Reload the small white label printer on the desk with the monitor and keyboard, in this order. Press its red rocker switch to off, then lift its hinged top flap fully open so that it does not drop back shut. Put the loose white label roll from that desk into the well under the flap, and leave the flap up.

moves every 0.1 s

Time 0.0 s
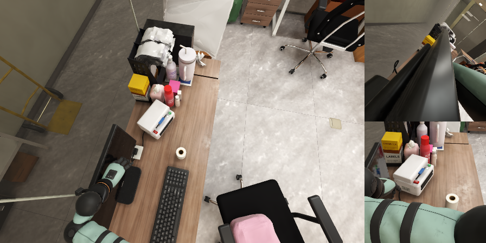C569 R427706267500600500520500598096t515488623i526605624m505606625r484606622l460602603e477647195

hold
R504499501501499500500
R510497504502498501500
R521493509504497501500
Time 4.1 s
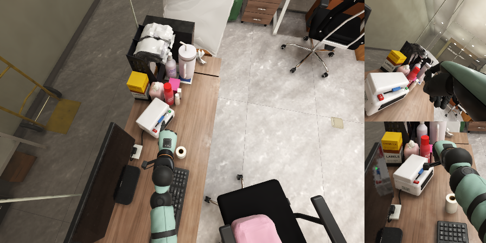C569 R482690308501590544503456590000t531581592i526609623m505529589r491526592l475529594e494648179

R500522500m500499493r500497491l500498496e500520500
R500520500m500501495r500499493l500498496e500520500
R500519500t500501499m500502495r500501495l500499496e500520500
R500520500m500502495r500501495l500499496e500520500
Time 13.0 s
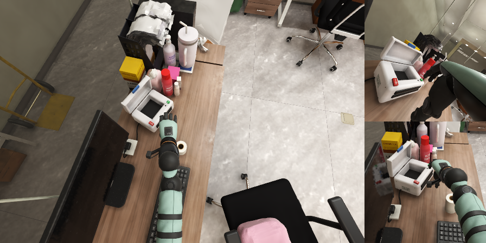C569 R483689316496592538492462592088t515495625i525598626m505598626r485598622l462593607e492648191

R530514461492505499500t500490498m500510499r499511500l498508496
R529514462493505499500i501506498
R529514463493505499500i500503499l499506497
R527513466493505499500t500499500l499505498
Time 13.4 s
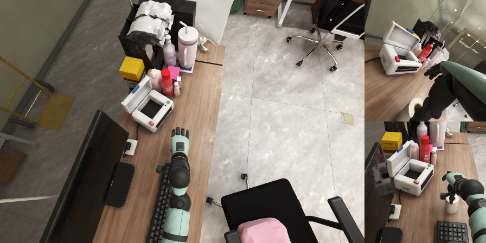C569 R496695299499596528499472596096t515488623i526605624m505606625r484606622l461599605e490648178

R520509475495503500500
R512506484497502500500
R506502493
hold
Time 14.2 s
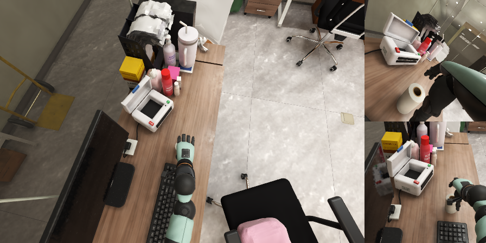C569 R501699294500597524501476597096t515489623i526603625m505604625r484605622l460602603e488647174

R498515514t500508501i499490500m500491500r501492500l501494503
R498520512t500509501i499490500m500490500r501490500l502492504
R498522508t500511501i499490500m500489501r501489500
R499521503t500511500i499490500m500489500r501489500l501495502
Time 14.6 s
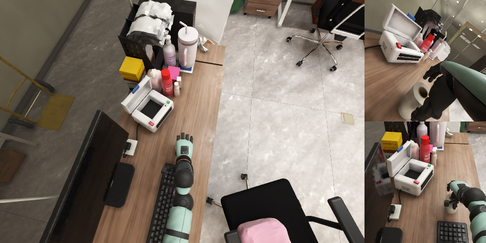C569 R500708298500597524501476597075t515500625i524590625m505592625r485593622l462594607e490648179

R500516500t500511500i499489500m500489500r501489500l501494502
R501510500t500511500i499490500m500489500r501489500l502493502
R500505500t500510500i500495500m500495500r501490500l502491501
R500502499t500499500i500501500m500495500r500496500
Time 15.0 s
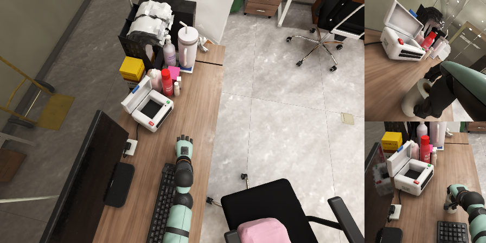C569 R500711298500597524501476597057t515509625i524582625m505582625r486580622l464584610e490648181

R500501499t500503500i500498500m500499500r500495500l501494500
Rt500509500i499494500m500497500l501494500
Rt501517498i499490499m500496499
Rt501517498i499490499
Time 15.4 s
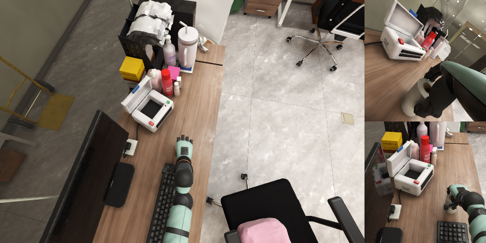C569 R500711298500597524501476597055t515511624i524581625m505582625r487576622l466577609e490648180

Rt501518498i499489499m500493499r500498500l500498500
Ri499488499l500498500
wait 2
R500491500
R499482502
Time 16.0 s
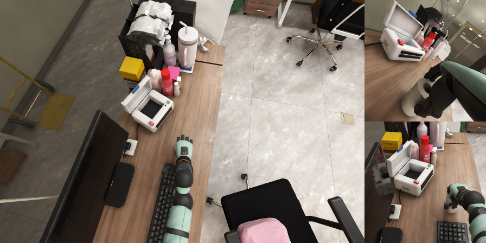C569 R500709298500597524501476597055t515511624i524580626m505581625r487575622l466575609e490648180

R493473510
R486468519500501500500
R480466528
R476468533500501500500
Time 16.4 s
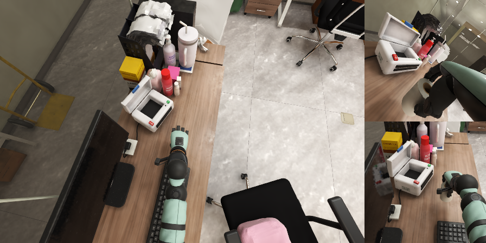C569 R493695307500597524502476597055t515511624i524580626m505581625r487575622l466575609e492648184

R474470536500502500500
R473473536
R472479537500501500500
R471484539500502500500
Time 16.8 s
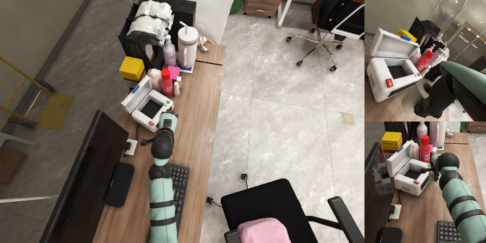C569 R481685324501597524505476597055t515511624i524580626m505581625r487575622l466575609e491648201

R470490540500502500500
R469494541500502500500
R469497542
R469499542501502500500t503518498
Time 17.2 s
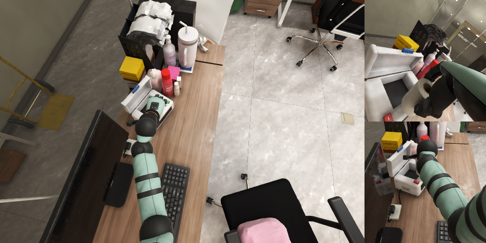C569 R467683342502597524507476597055t515511624i524580626m505581625r487575622l466575609e484643220

R473504537
R478509529500501500500
R486517519500501500500
R492523512
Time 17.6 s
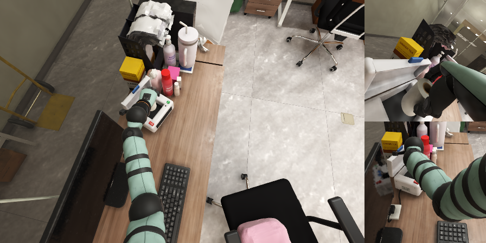C569 R459689353502597524509476597055t516511625i524580626m505581625r487575622l466575609e477635235

R496529505
R499530501
R501525499
R501518499
